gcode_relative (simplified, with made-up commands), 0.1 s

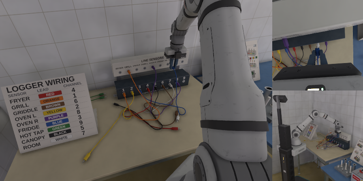R 540 -440 179, 11 -6 -99, -49 -87 0, 14. Base. Camera 70 199 568, 65 -49 -58, -63 -78 -5

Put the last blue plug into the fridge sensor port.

G91 G1 X8.6 Y9.8 Z0.1 A0.0 B-0.2 C1.2 S0.0
